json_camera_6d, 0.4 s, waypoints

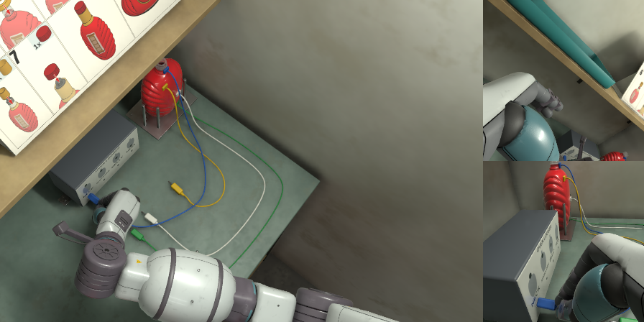R -311 99 1264, -51 -3 86, 65 -66 36, 0, tips 18 50 153, 25 63 154, 9 54 86. L -326 326 823, 41 -66 63, 90 40 -17, 119, tips 21 13 152, 30 -130 154, 6 -130 154. Camera 2073, 12 -39 -91
{"right": {"position": [-0.311, 0.099, 1.264], "rotation": [-0.557, -0.747, -0.362, 0.653, -0.664, 0.364], "gripper": 0.000, "thumb": [0.018, 0.050, 0.153], "index": [0.025, 0.063, 0.154], "middle": [0.009, 0.054, 0.086]}, "left": {"position": [-0.326, 0.326, 0.823], "rotation": [0.141, -0.639, -0.756, 0.900, 0.400, -0.171], "gripper": 0.119, "thumb": [0.021, 0.013, 0.152], "index": [0.030, -0.130, 0.154], "middle": [0.006, -0.130, 0.154]}}

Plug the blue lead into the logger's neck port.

{"right": {"position": [-0.305, 0.100, 1.255], "rotation": [-0.562, -0.741, -0.367, 0.644, -0.671, 0.367], "gripper": 0.000, "thumb": [0.021, 0.040, 0.154], "index": [0.023, 0.077, 0.156], "middle": [0.009, 0.054, 0.092]}, "left": {"position": [-0.329, 0.325, 0.824], "rotation": [0.139, -0.640, -0.755, 0.900, 0.399, -0.173], "gripper": 0.119, "thumb": [0.021, 0.013, 0.152], "index": [0.030, -0.130, 0.154], "middle": [0.006, -0.130, 0.154]}}
